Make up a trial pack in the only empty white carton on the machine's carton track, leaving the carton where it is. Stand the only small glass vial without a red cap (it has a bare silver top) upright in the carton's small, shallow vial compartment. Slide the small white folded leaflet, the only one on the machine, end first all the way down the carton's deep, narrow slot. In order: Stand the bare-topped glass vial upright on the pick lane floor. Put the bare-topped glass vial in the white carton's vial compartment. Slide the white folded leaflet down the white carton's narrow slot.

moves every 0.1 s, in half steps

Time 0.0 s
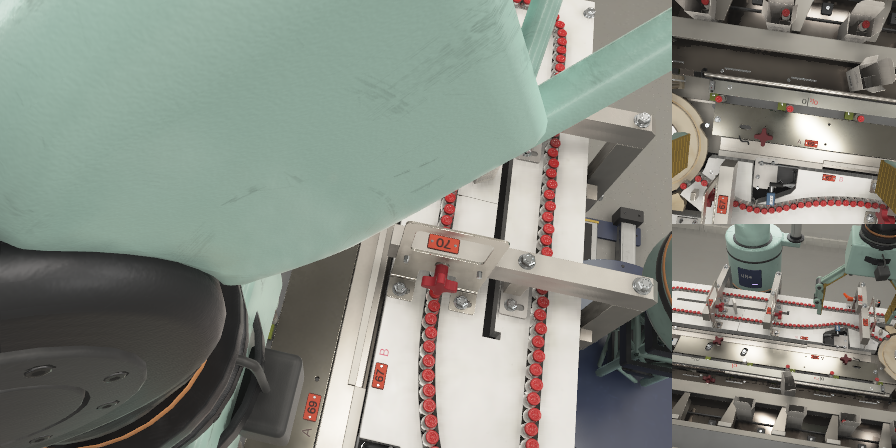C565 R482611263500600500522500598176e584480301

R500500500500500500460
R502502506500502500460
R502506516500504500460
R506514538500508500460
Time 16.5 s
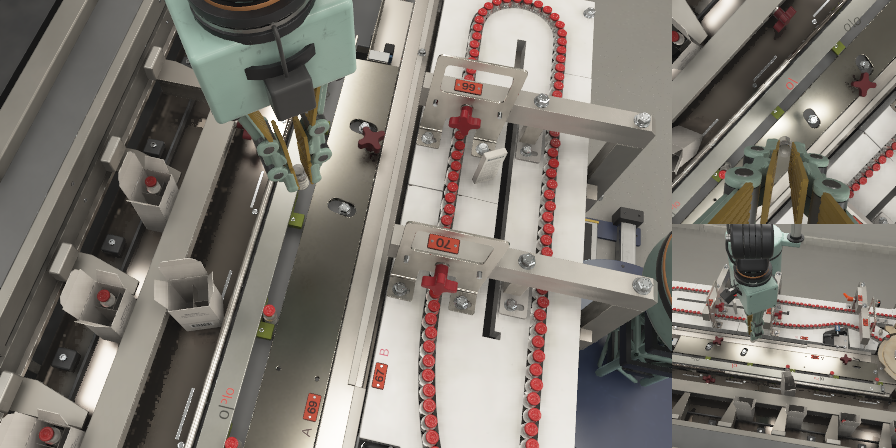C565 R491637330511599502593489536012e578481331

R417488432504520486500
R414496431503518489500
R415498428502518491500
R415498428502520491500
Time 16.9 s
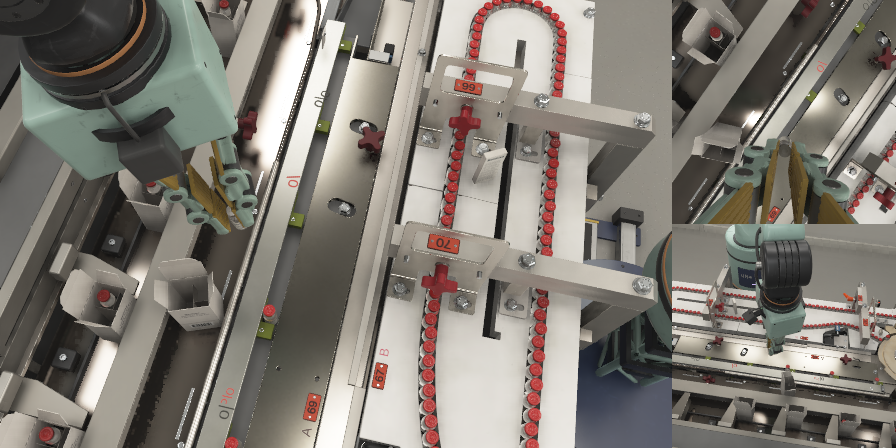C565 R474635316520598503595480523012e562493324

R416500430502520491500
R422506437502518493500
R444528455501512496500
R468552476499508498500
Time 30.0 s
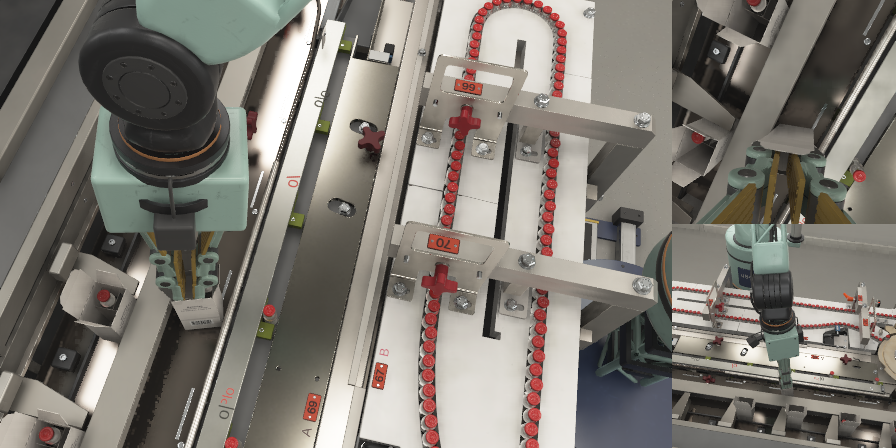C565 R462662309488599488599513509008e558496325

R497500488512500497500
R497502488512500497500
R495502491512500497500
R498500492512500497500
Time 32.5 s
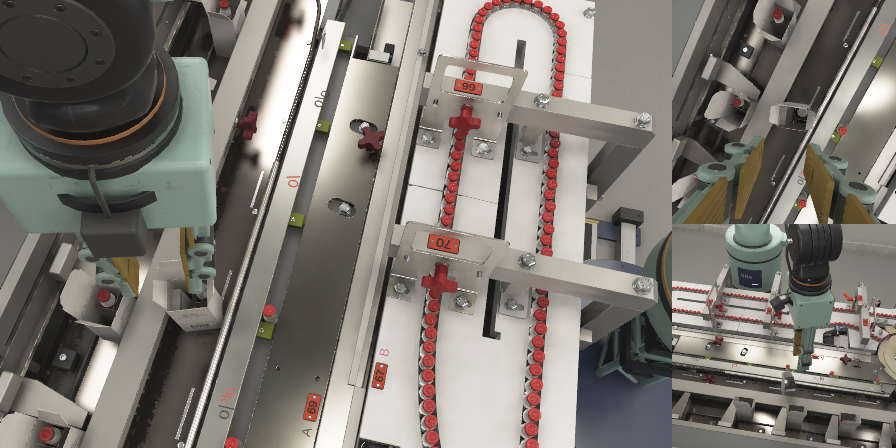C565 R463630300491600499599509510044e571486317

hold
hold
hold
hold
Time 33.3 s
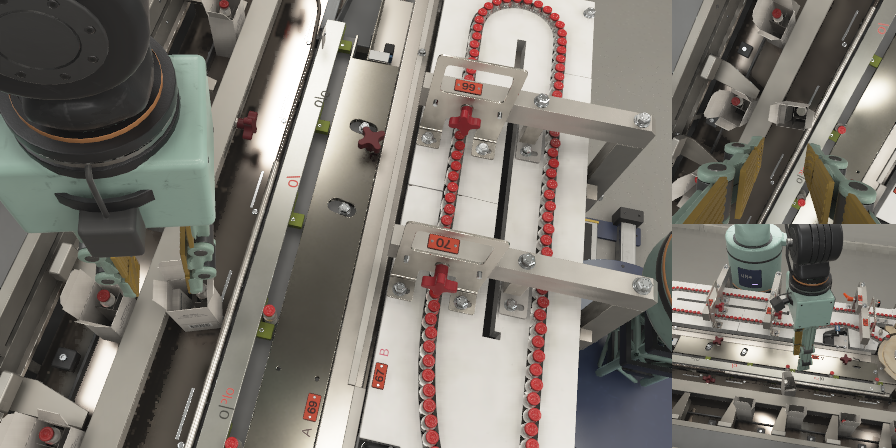C565 R463630299491600499599509510044e571486317

done
